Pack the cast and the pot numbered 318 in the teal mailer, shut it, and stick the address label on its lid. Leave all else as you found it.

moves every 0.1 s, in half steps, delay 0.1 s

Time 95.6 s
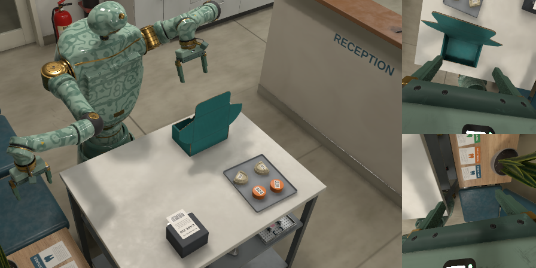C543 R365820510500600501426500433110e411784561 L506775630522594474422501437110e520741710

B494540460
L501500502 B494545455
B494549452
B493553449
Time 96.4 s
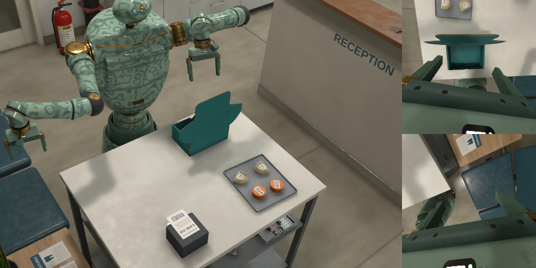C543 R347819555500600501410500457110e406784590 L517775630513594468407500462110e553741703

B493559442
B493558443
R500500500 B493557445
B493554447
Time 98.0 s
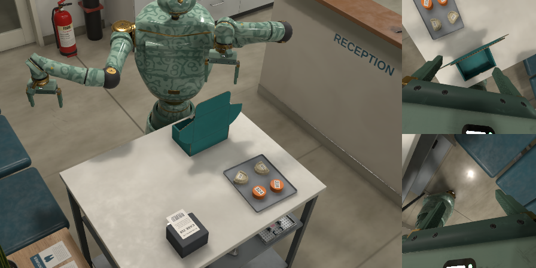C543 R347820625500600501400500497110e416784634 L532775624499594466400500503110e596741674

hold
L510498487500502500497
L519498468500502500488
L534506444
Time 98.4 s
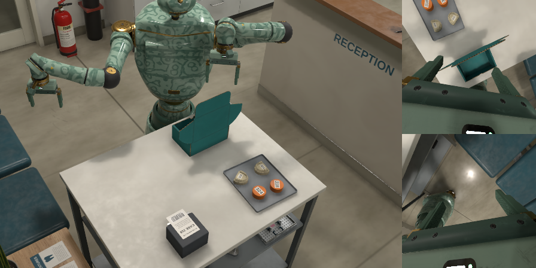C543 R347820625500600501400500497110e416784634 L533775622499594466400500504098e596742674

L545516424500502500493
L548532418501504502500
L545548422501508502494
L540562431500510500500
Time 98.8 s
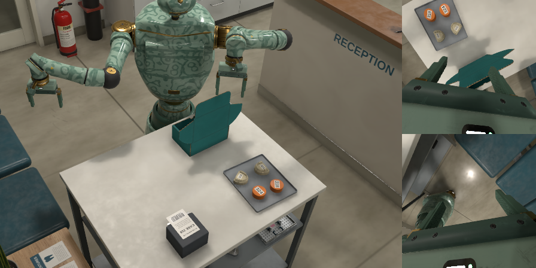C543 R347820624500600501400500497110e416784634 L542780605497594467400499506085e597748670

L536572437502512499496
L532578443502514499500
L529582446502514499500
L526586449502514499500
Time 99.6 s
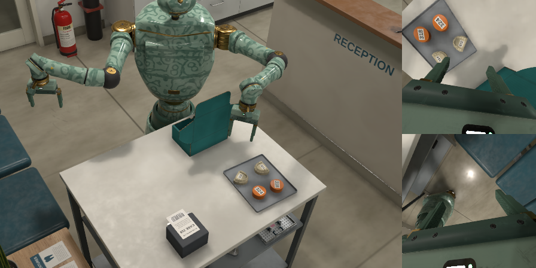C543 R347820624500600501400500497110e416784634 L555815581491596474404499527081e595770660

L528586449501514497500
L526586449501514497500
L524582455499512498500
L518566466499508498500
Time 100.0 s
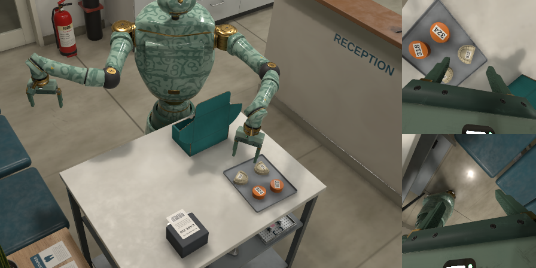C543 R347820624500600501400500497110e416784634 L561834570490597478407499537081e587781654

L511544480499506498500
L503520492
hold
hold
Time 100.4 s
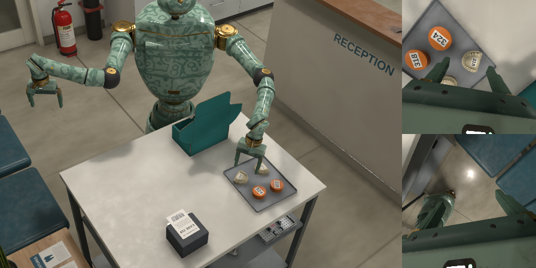C543 R347820624500600501400500497110e416784634 L563843566490597478409500541081e581786650

hold
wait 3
L500496500
hold
hold
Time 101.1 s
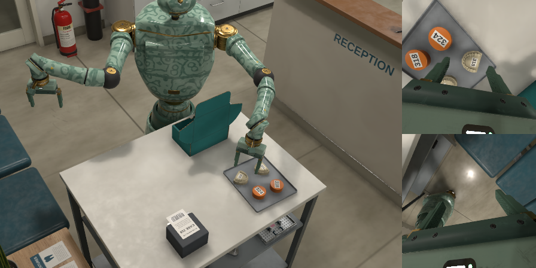C543 R347820624500600501400500497110e416784634 L563843566490597478409500541081e581786650

hold
L496512500
L492530497500502500500
L489550496500504500500
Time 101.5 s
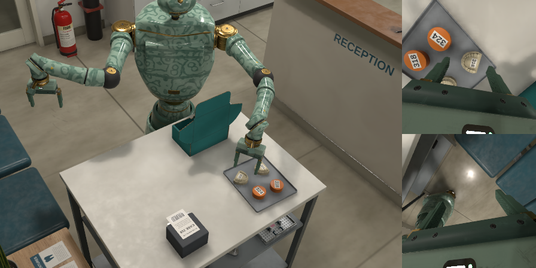C543 R347819625500600501400500497110e416784634 L562844566490597478409500541081e581786650

L489564494
L492562497
L497548499
L500530500
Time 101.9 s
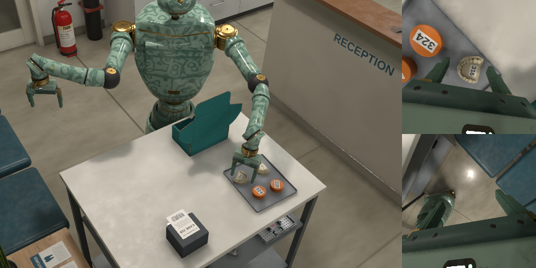C543 R347820624500600501400500497110e416784634 L560857565489597479409500542081e576793648

L501518502
hold
hold
L500498500
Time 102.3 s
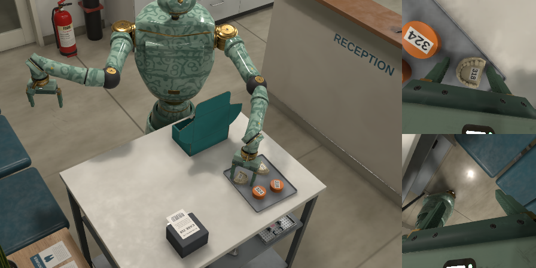C543 R347820624500600501400500497110e416784634 L560861565490597478409500542081e575795648

L500500500500502500462
hold
hold
hold
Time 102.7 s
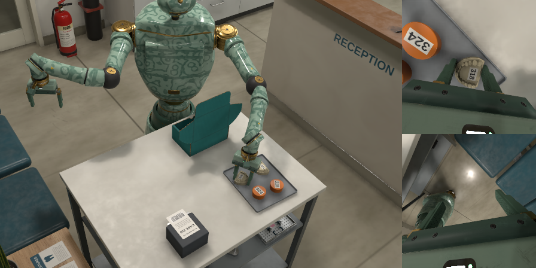C543 R347820624500600501400500497110e416784634 L560861564489597478410500543054e574795648

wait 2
L501480502
L499458503500498500500e517474504
L498430510499492503500e534460509
L497410519500484504500
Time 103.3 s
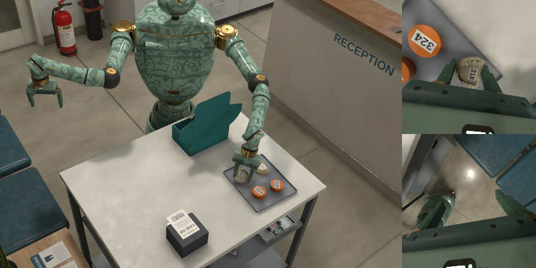C543 R347820624500600501400500497110e416784634 L560855565490597478409500542054e576793648

L494400531499478507500
L491400539498474510500
L489402544498472510500
L487404545498472510500
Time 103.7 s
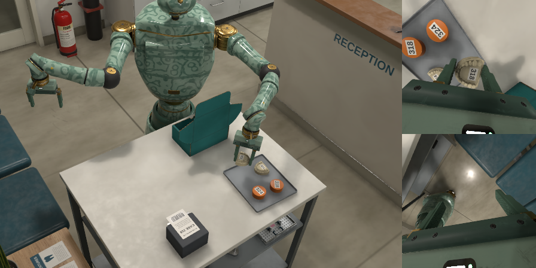C543 R347820624500600501400500497110e416784634 L559834571489596474403496525054e588783654

L483406547498474510500
L482406549498474510500
L479408553497474508500e526450530
L477410553496474506500e522450530
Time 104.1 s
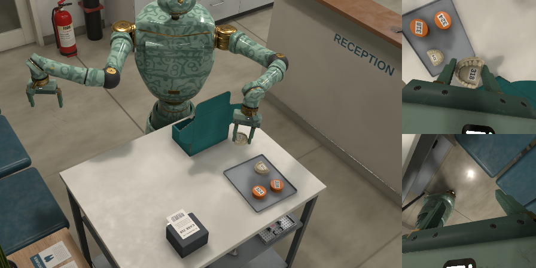C543 R347820624500600501400500497110e416784634 L555814581489594468401490506054e596774661

L476412554498476505500e516454526
L472412556498478505500e510454522
L468416557500478504500e503448518
L465418561499478503500
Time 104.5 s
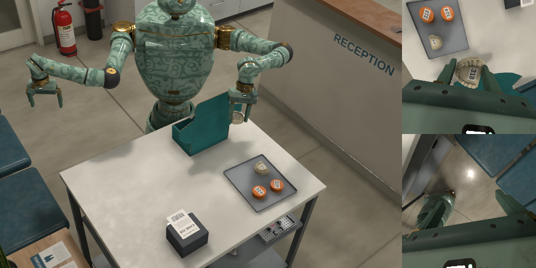C543 R347820624500600501400500497110e416784634 L550796593491593464402486488054e600764667

L460424563498480501500
L456430565500482500500
L451438569504482498500
L445450574506484498500
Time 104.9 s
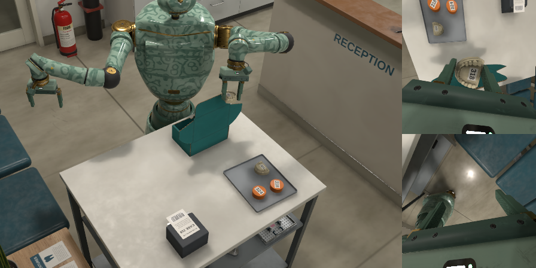C543 R347820624500600501400500497110e416784634 L541780607496592462405485474054e599752671

L437470575507486495500
L432494575510490493500
L436526569512492493500
L443554560515494494500
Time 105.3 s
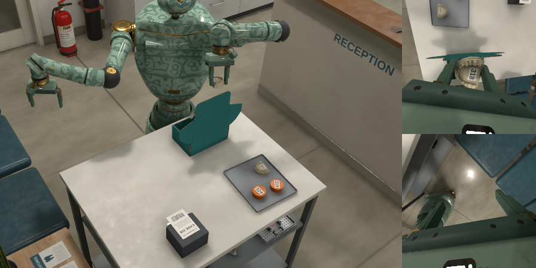C543 R347820624500600501400500497110e416784634 L528776623504594467407491464054e593739672

L453576548513496494500
L466590537511496495500
L477596527509494496500
L485598522506494498500
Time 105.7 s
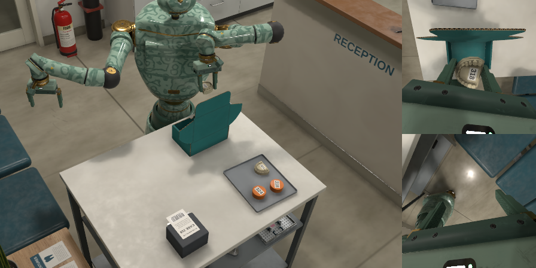C543 R347820624500600501400500497110e416784634 L519794632510596475408499460054e585737666

L492600517504492500500
L497602514503488501500e496554465
L502600510501486502500
L505594507499486503500
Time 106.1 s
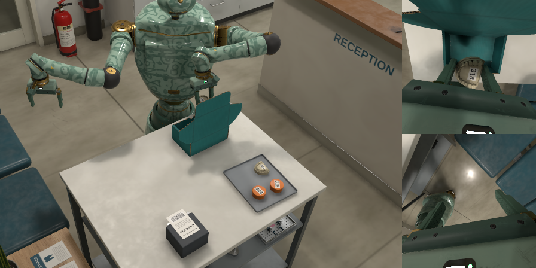C543 R347820625500600501400500497110e416784634 L518817635512597479412501453054e582746658

L504572505499488503500
L502548504498492501500
L501522502500496500500
hold
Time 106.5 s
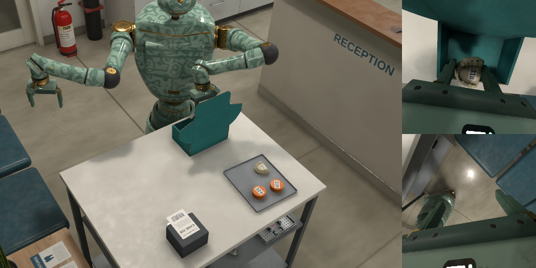C543 R347819624500600501400500497110e416784634 L519831636513597479416500446054e581755653

L501498502
hold
hold
hold
L502516499
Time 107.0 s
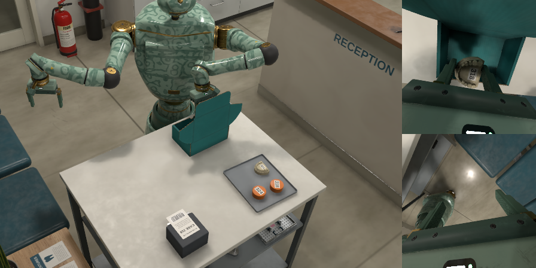C543 R347820624500600501400500497110e416784634 L519831636513597480416500446054e581756653

L504536498
L506564498
L507582497
L504590500
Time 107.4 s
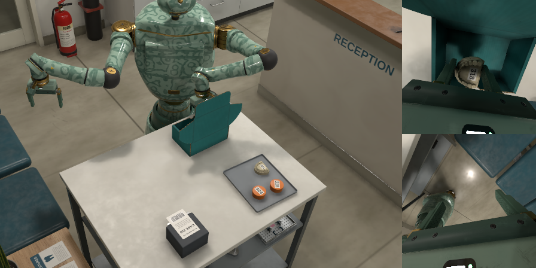C543 R347820624500600501400500497110e416784634 L520842635513597480416500446054e581761651

L503586501
L501566502
L501542502e499540498
L499524503
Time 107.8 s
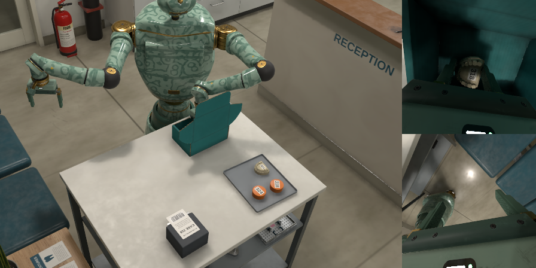C543 R347820624500600501400500497110e416784634 L520858635513597480416500446054e580774649

L501514502
hold
hold
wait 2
L498500501500500500513
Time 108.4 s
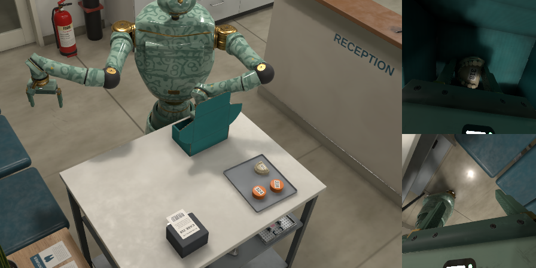C543 R347820624500600501400500497110e416784634 L520861635513597479416500446054e580778649

hold
hold
L501500502
hold
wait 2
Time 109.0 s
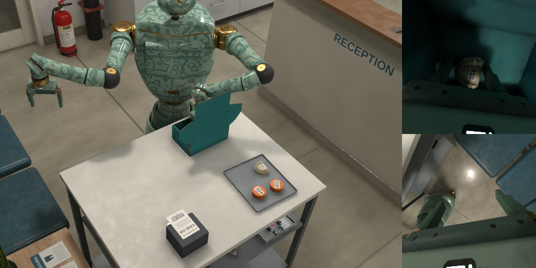C543 R347820624500600501400500497110e416784634 L520861635513597479416500446067e580778649

L499480503
L499458503
L498428501
L497406503
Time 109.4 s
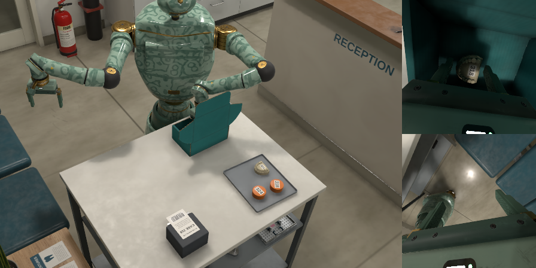C543 R347820624500600501400500497110e416784634 L520855635513597479416500446067e581775649

L497394503
L496392500499500498503
L494390496497502497500
L495390493497502497504
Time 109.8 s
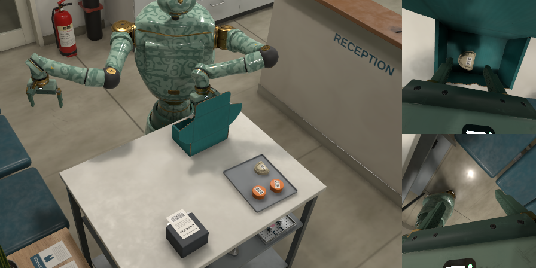C543 R347820624500600501400500497110e416784634 L519832635513597478416499446067e582759652

L497390493497500497500
L498390490497500497507e494436531
L499390487497502497500e496444532
L504392483497502497500e497448534
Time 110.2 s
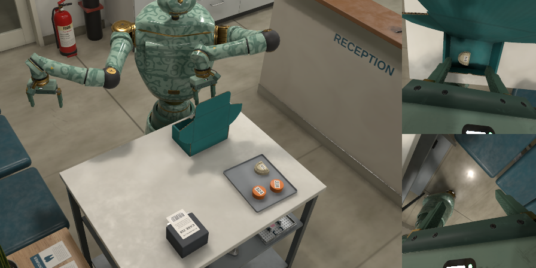C543 R347820624500600501400500497110e416784634 L518809633514596475415499447074e581743659

L510394478497502497500e498452536
L519396472494502496505e504460535
L532404464492502497500e512474532
L546416456493502499503e518488527
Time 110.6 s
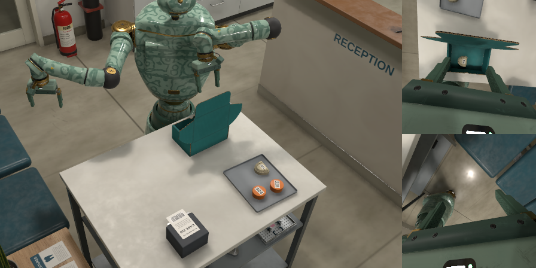C543 R347820624500600501400500497110e416784634 L521786628516595472414499449079e582733667

L565442444492502497500e529510518
L576472434492502497500
L582502432492502497500
L582524434492502497500
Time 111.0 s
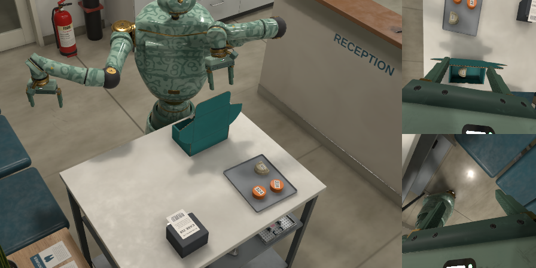C543 R347820624500600501400500497110e416784634 L535775615516593467413497450082e588735671

L579540435492502497500
L575548437492500497503
L573556438494500496500
L572562440494500496500
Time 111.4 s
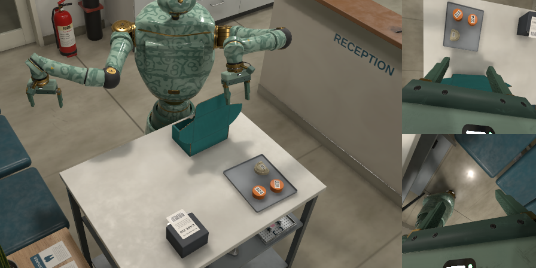C543 R347820624500600501400500497110e416784634 L552784601517591463413497451085e596746670

L569566442494500496500
L565568444494502496500
L562570443
L562570443495500498500
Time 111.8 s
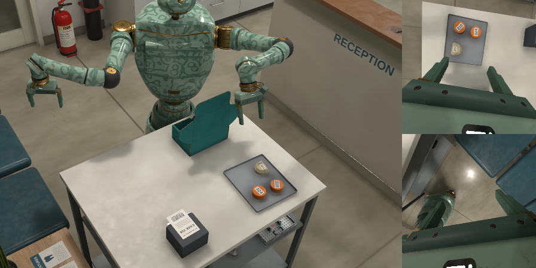C543 R347820624500600501400500497110e416784634 L567798588519590460412497452085e600758669

L560572443494500496500
L559576446494500496500
L557578445496500495500
L555578446496500495500
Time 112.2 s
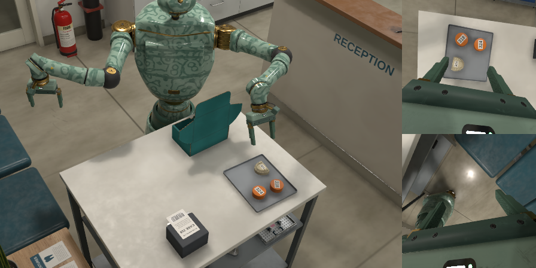C543 R347820624500600501400500497110e416784634 L580814576521588458412498452085e600768666

L553580446494502496500
L551580447494502496500
L550582450494500496500
L543580453493500494500
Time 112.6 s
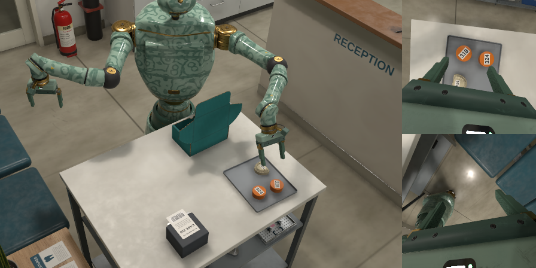C543 R347819624500600501400500497110e416784634 L591831564522587456412499453085e596777661

L531566465
L519546479
L509524492497500497500
hold
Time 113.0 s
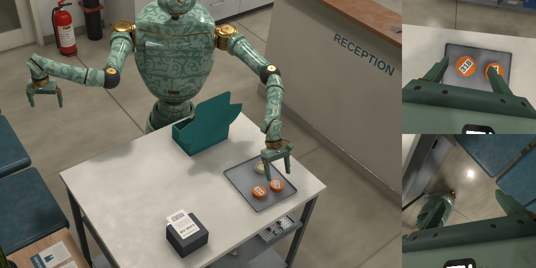C543 R347820624500600501400500497110e416784634 L597844557524586454412500453085e589785655

hold
hold
L503512497
L508526492
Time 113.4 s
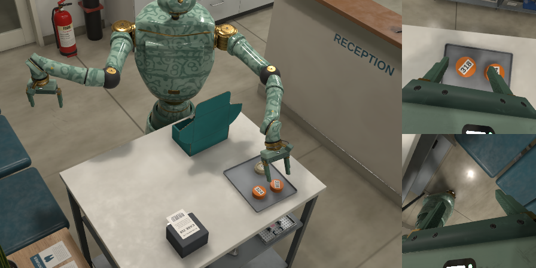C543 R347820624500600501400500497110e416784634 L597844557525585453412500453085e589786655

L511544491
L511556491
L508552494
L504542498
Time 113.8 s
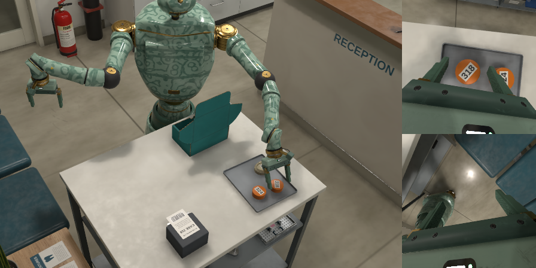C543 R347820624500600501400500497110e416784634 L599855555525585454412500453085e584791653

L501528502
L500516500
hold
hold
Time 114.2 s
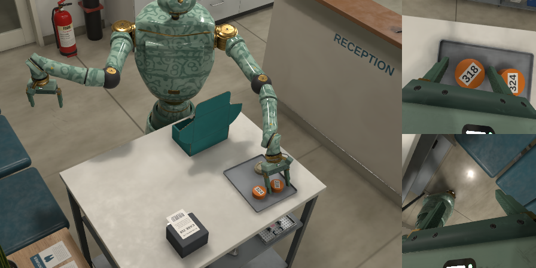C543 R347820624500600501400500497110e416784634 L600860555525585453412500453085e580795651

L501500502
L501500502500500500461
hold
hold
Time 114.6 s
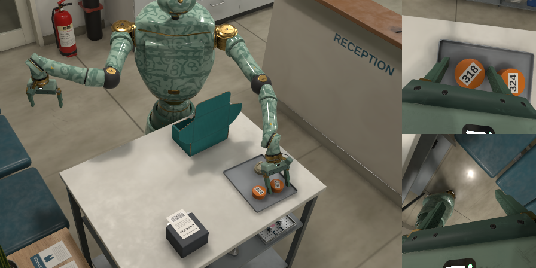C543 R347820624500600501400500497110e416784634 L600860555525585453412500453067e580795651

hold
hold
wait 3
L498482501
L499460503e523472508
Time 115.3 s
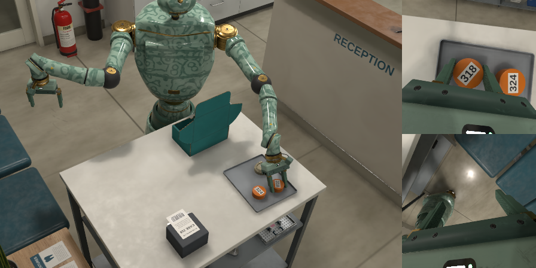C543 R347820624500600501400500497110e416784634 L600860555525585453412500453056e580795651

L497434514e544454522
L493418529500504500500
L485428557501512502500
L479450583501520502500
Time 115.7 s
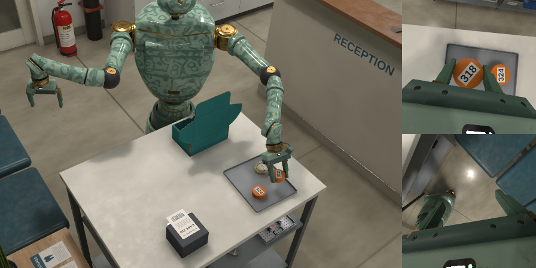C543 R347820624500600501400500497110e416784634 L598846559524584452411500455056e589787656

L477464597501522502500
L476466600501522502500
L473470599503522501500
L473470599503522501500
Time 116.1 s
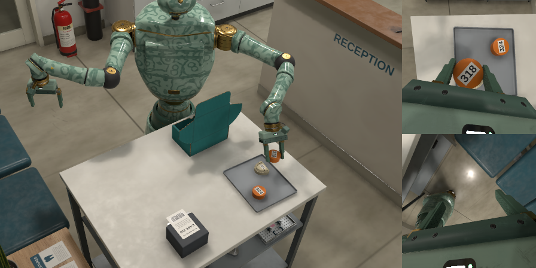C543 R347820624500600501400500497110e416784634 L594838580516584449405500470056e607781675

L475470598500522500500
L477472593500520500500
L482478573503516501500
L487484549503510501500
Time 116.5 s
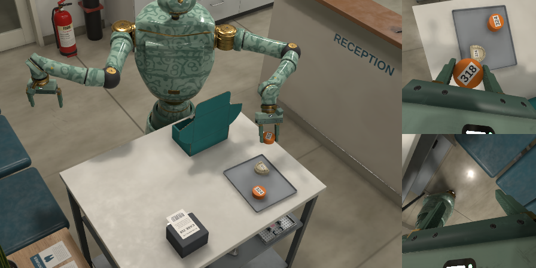C543 R347819625500600501400500497110e416784634 L589832600509584447401500484056e616779693

L492492523
L499498507500502500500
hold
hold
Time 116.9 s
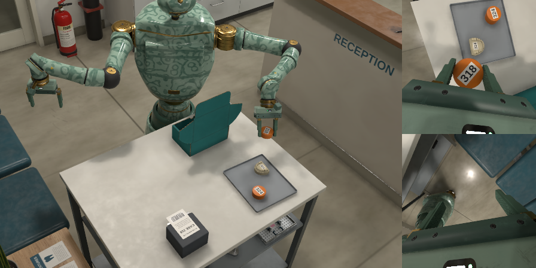C543 R347820624500600501400500497110e416784634 L588831604506585447401500487056e617779699

hold
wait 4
B499499503
B496495512
B492489525
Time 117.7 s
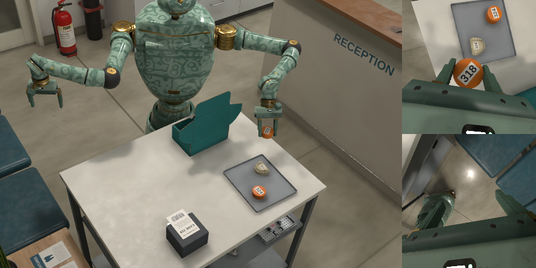C543 R347820624500600501400500496110e416784634 L589831605507585447401500487056e617779700

B488482539
B485477550
L499498503 B483473560
B481469568
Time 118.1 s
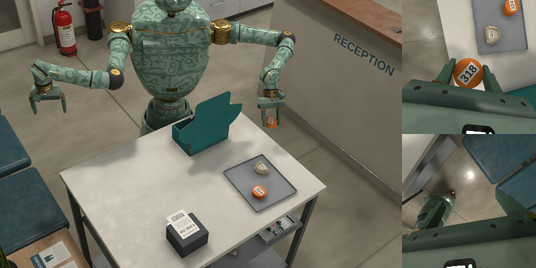C543 R354820613500600501401500483110e420784632 L596831625514585449403500474056e613779719

B479466573
B478465575
B479466574
B480467571
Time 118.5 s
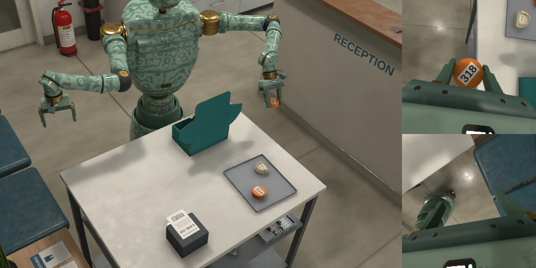C543 R369819596500600501407500462110e429784629 L602831662524585453411500454056e599779756

B481470566
B483474558
B486479547
B490484535
